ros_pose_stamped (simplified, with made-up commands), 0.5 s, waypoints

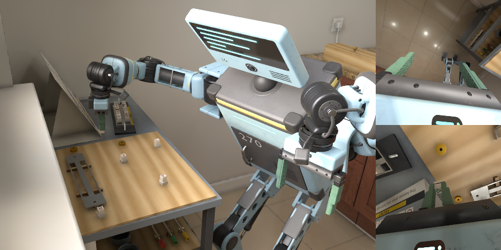R 431 -496 85, 0 -7 -100, 54 84 -6, 15. L 420 323 229, 0 0 -100, 0 -100 0, 110. Base. Camera 1056 626 697, -62 -65 -43, -74 68 3
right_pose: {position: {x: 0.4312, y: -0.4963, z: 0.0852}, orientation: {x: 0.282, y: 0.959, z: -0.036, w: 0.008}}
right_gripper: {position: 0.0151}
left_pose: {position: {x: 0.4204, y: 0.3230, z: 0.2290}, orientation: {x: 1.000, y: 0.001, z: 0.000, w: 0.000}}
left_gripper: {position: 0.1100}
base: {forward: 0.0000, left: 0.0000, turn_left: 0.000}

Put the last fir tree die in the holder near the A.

right_pose: {position: {x: 0.3670, y: -0.5252, z: 0.0850}, orientation: {x: 0.575, y: 0.818, z: -0.021, w: 0.001}}
right_gripper: {position: 0.0000}
left_pose: {position: {x: 0.4205, y: 0.3231, z: 0.2290}, orientation: {x: 1.000, y: 0.001, z: 0.000, w: 0.000}}
